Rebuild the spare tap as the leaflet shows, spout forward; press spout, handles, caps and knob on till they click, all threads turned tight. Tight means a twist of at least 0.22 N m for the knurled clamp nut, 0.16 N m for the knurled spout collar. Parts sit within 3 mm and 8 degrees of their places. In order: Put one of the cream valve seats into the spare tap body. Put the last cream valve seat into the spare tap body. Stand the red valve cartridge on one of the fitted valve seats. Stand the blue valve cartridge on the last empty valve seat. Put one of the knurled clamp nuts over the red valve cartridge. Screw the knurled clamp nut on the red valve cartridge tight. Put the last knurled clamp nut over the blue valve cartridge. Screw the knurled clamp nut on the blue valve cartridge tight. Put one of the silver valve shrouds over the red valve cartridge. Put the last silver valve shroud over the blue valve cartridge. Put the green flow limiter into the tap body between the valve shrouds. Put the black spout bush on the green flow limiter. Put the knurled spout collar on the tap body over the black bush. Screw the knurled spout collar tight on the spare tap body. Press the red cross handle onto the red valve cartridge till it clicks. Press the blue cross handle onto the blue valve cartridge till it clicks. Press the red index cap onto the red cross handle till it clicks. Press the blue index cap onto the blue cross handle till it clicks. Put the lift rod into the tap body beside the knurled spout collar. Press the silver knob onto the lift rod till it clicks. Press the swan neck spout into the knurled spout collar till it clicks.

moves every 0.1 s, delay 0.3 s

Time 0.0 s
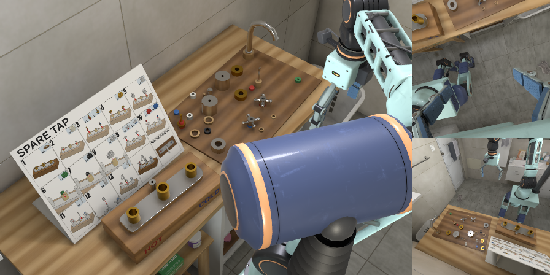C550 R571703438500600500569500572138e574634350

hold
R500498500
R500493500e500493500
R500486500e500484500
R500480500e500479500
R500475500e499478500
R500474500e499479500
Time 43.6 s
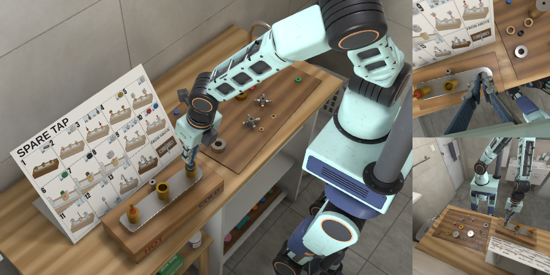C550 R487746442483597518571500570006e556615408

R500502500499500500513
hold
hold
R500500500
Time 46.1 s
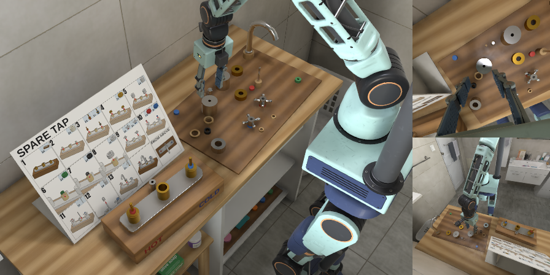C550 R502752514495600507582500558056e537617455

R522510546498504499500
R523510545498504498500
R523510546498503498500
R522511545499503499500
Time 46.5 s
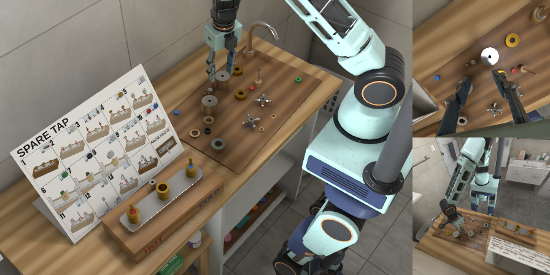C550 R510755533497600504584500554056e533624471

R520513541499502500500
R515517531
R510520520
R504517509
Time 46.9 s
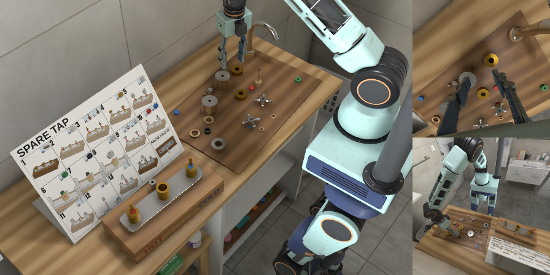C550 R520760553500600500587500549056e533633487

R501511503
R500505500
hold
hold
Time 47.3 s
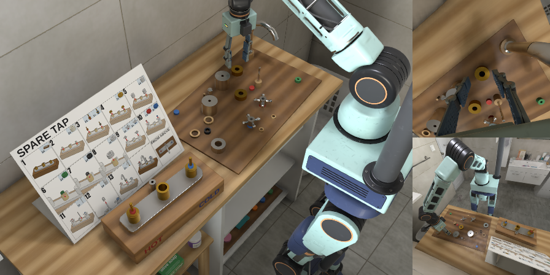C550 R524769562500600499587501549056e534640497

R501507500e496506500
R502514500
R501516500
R500513501
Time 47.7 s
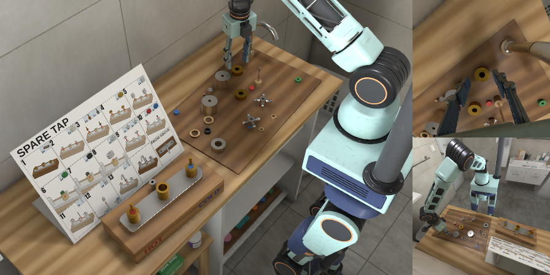C550 R524769562500600500587500549056e534641497

R500510500
R500507500
R500503500
hold
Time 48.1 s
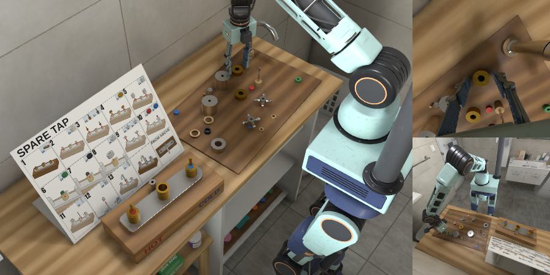C550 R525776562500600500587500549056e532645499

R500500500500500500473
hold
hold
hold
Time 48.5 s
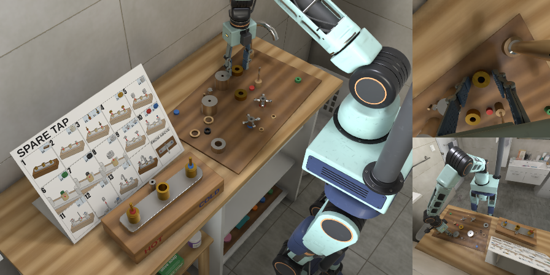C550 R525777562500600500587500549056e532646500

hold
hold
hold
hold
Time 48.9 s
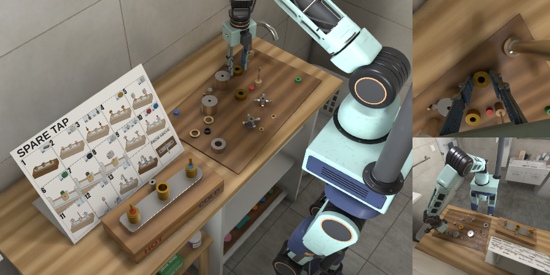C550 R525777562500600500587500549041e532646500

R499487498
R497474494
R491466481500496500500
R485467468500491499500
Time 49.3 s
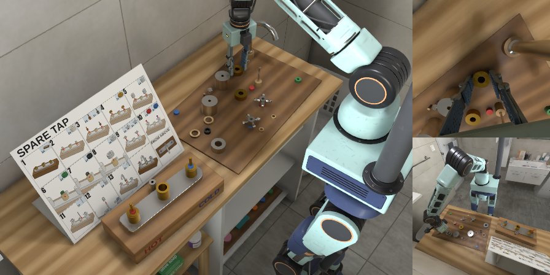C550 R525777562500600500587500549041e532646500

R481472459500485499500
R478479454500478499500
R477486452499469500500e503478469
R477489451499463500500
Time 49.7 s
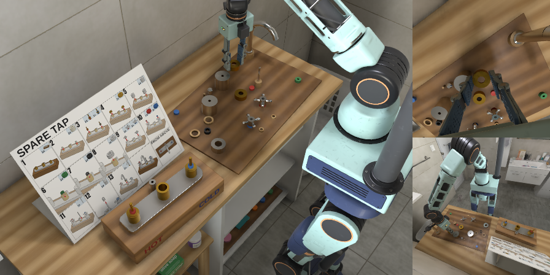C550 R520763552500600501582500557041e533635490

R477490451499460499500
R476490451500457500500
R476491451500456500500
R477491452499456500500
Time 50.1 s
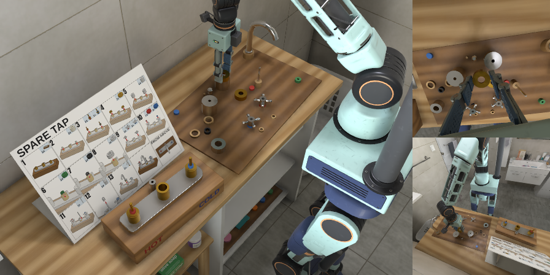C550 R511757534500600500552500586041e535624476

R477491452499457500500
R476490451500457500500
R477490450500456500500e504493481
R477491451499456499500
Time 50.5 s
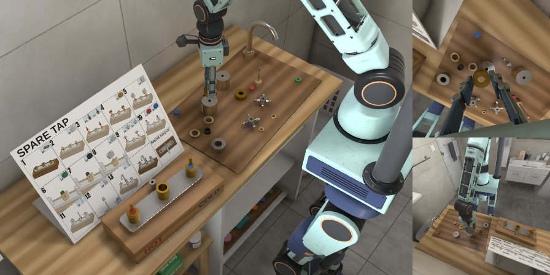C550 R500752509500600500479500598041e539617467

R476491451499456499500
R476490451500456500500
R477490451500457501500
R477491451499457500500
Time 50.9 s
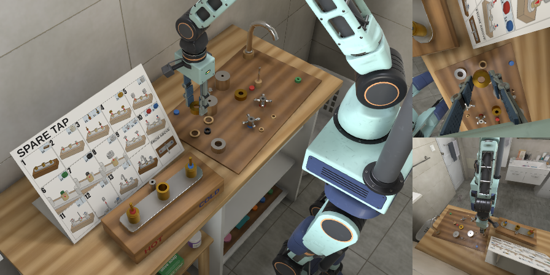C550 R489748487501600500422500562041e542614459

R477491452499457500500
R476491451499456500500
R476491451500456500500e492505489
R476491452500457500500e491507488
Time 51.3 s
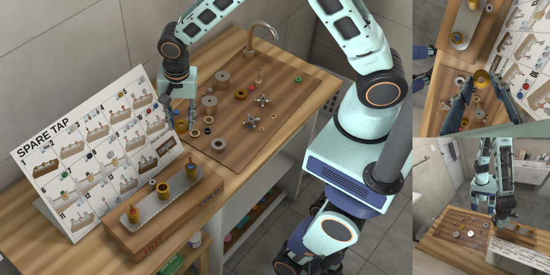C550 R479744465500600500400500500041e542613455

R477491451499458500500e490509491
R477491452499459500500e488510492
R477490451499464501500
R476491451500470501500
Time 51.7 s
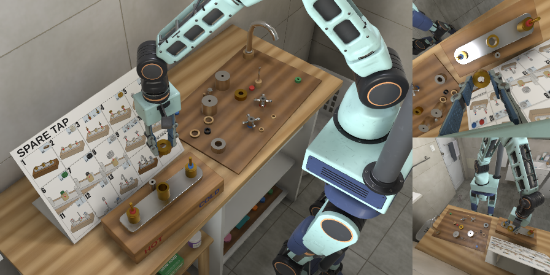C550 R470740446501600501417501444041e538615450

R477492452500478500500
R478495454500485500500
R482503462499492501500
R487510472499497501500
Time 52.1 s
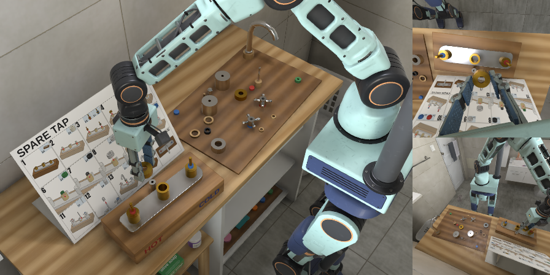C550 R460736425500600500460500409041e532621445

R493513486
R498512496
R500507501
hold
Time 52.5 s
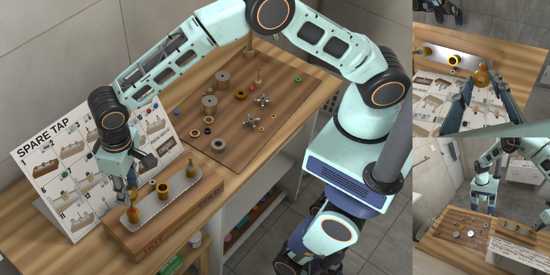C550 R452737408501600500474500403041e525629438

hold
hold
R502500498
R502502496
R502505497
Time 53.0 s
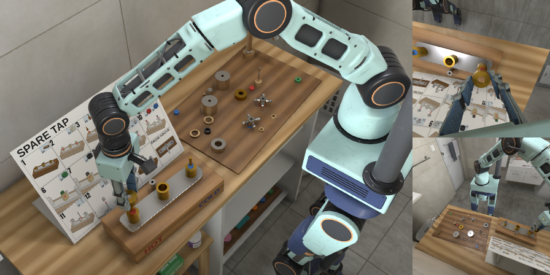C550 R451741407500600500474500404041e524631438

R501508499
R500513500
R500517500
R500518500
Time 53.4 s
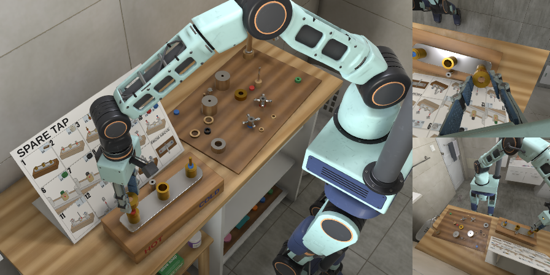C550 R452742406500600500474500404041e524631437

R500515500
R500509500
R500505500
hold
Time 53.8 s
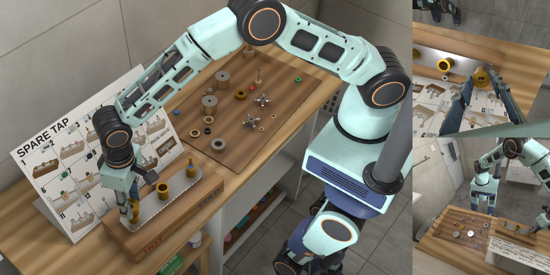C550 R452749406500600500474500404041e522634437

hold
hold
R500501500
R500502500
R500503500
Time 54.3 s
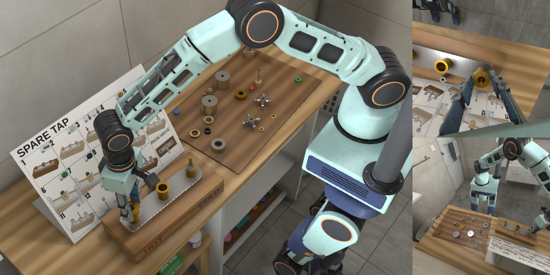C550 R452751406500600500474500404041e521636437

R501503500e500501496
R500503500
R500503499
R500503500
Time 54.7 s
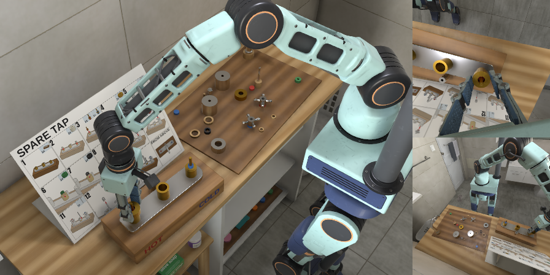C550 R452753406500600500474500404041e520636437

hold
hold
R500501500500523500500
R500501500500548500500
R500501500500556500500
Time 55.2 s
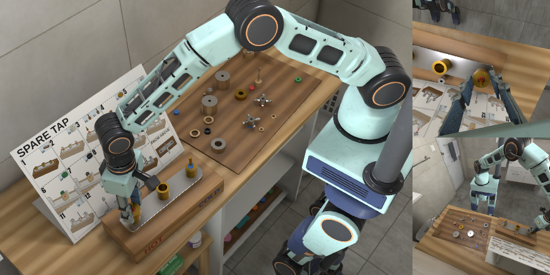C550 R452754406500600500474500404041e520637436

R501501500500556500500
R501501500500556501500e506498481
R501501500500556501500
R502501500500557501500
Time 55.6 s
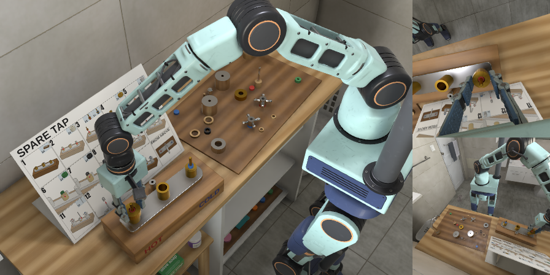C550 R452754406500600500433500426041e521636432

R502501499500557500500
R502501499500556500500
R502501499500557500500e506502480
R503501499500557500500
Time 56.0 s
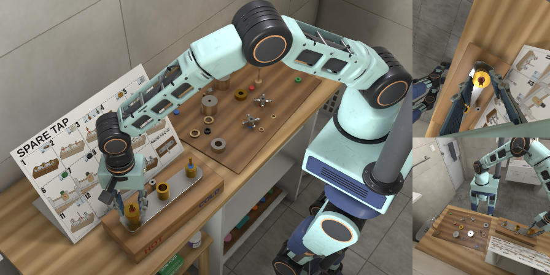C550 R452754406500600500401500514041e524636424

R503501498500556500500
R503501498500557499500
R503501497500556499500
R503501497500556499500
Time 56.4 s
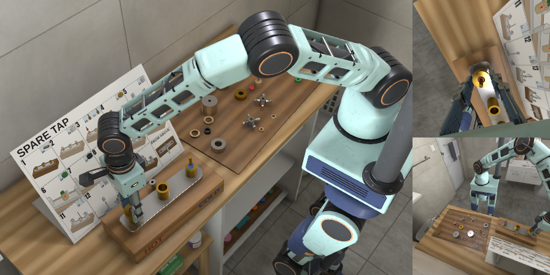C550 R451754406499600499446500584041e526637417

R503501497500556499500e505509481
R503501496500557499500
R503501496499556499500
R503501496499556500500
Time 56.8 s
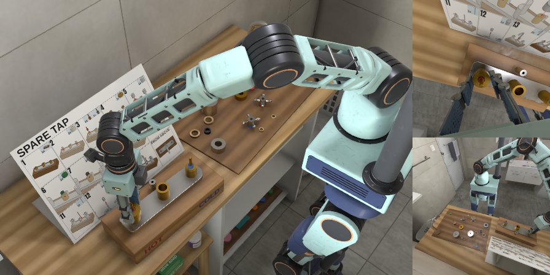C550 R451754407499600500519500598041e528639411

R502501496500556500500
R502501496499556500500e504511484
R502501496499556500500
R502501495500557500500
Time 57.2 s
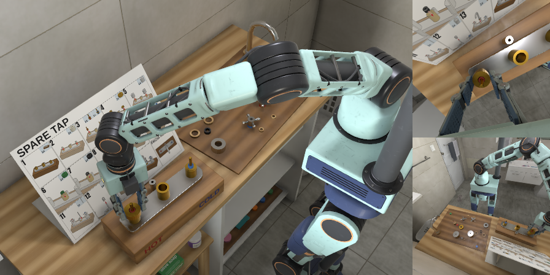C550 R451754407500600500592500539041e529642404

R502501495500553500500
R501501496499532500500
R501501496499511500500
hold
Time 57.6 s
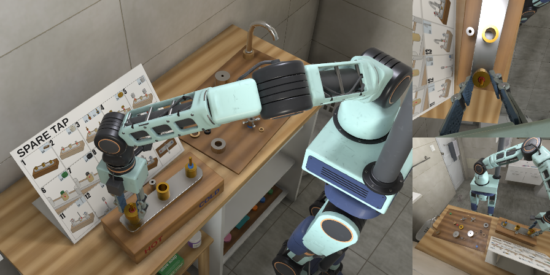C550 R452754407500600501590500455041e531647398

hold
R501501496500499500511
hold
hold
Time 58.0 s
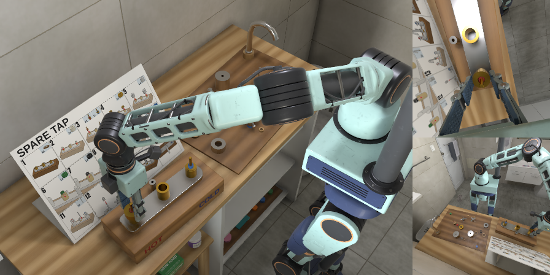C550 R452754407500600500573500431041e531648397

hold
R500500501499496500500
R500500502499476500500
R499499503500454500500e497493509
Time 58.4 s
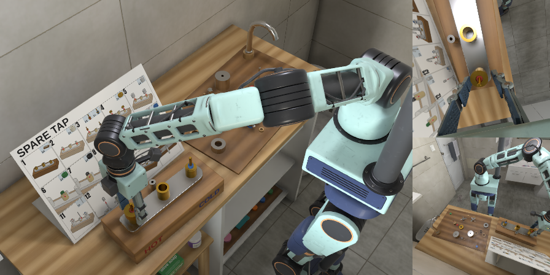C550 R452754406500600501573501432052e532648396

R499498502500445500500
R500499500500444500500
R500500499500444500500
R500500500500444500500e497493511
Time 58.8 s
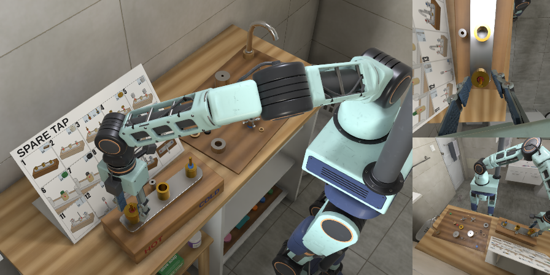C550 R452754406500600500588500453052e531646399

R500500500500444500500
R500500500500444500500
R500500500500444500500
R500500500500444500500
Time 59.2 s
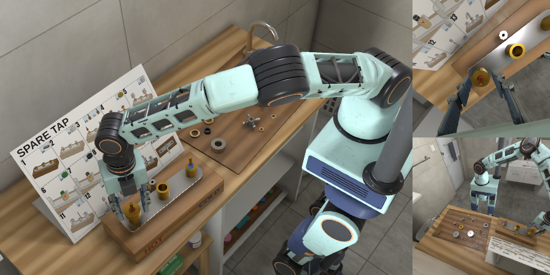C550 R452754406500600500593500536052e529642404

R501500500500444500500
R500500500500444500500e496495513
R500499500500444500500
R500500500500443500500
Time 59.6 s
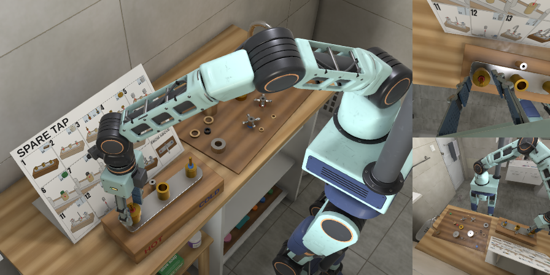C550 R452754406500600500522500598052e527639411

R500500501500444500500
R500500500500444500500
R500500500500444499500e497499513
R500500500500444499500
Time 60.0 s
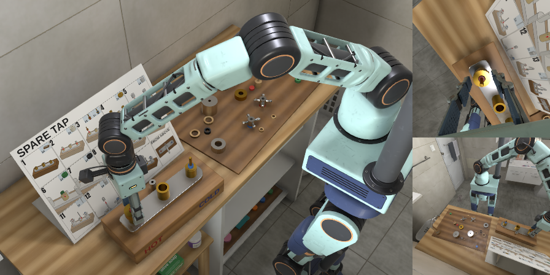C550 R452754406500600500440500580052e526637418

R500500500500444500500
R500500501500444500500
R500500500500443500500
R500501500500444500500
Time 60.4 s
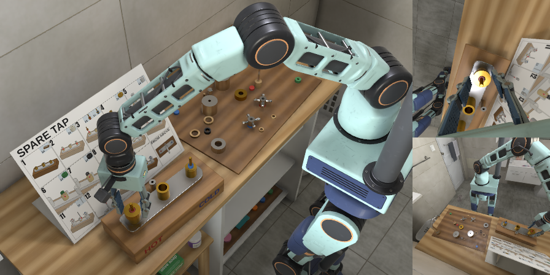C550 R452754406501600500400501506052e524636424

R500500500500444500500
R500500500500447500477
R499500500500468500500
R500500500500490500500
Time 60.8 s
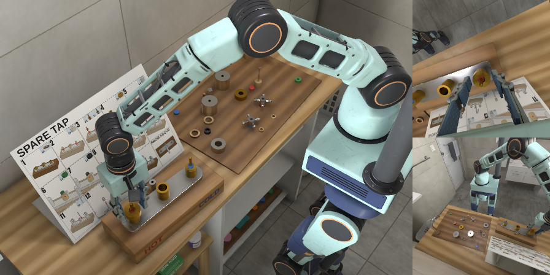C550 R452754406500600500430500428052e521636432

hold
hold
R500500500
R500500500500504500500
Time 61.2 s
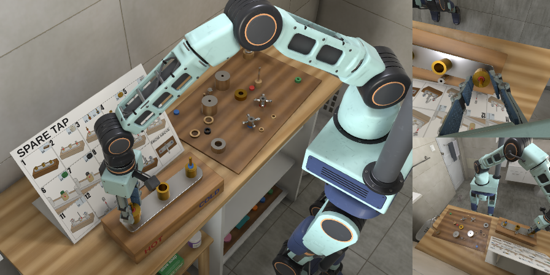C550 R452754406500600500474500403041e520637436

R500500500500524500500e503498490
R501500500500546500500
R501500500500555500500
R501500500500556500500
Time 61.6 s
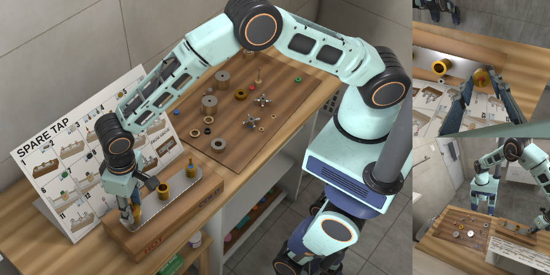C550 R452754406500600500473500404041e520637436

R501500500500556500500
R501500500500557501500e506499481
R501500500500556501500
R502500500500556501500
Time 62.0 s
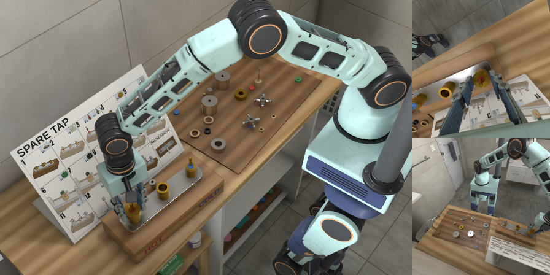C550 R452754406500600500413500450040e522636430

R502500500500557501500
R502500500500556500500e506502481
R502500500501557500500
R502500500501556500500
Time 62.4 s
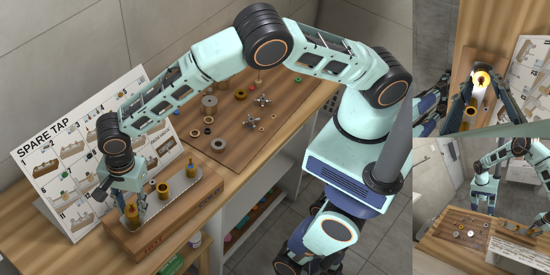C550 R452754406500600499406500534041e524636423

R502500500500556500500
R502500499500556499500
R502500499500557499500
R502500499500556499500e505508482
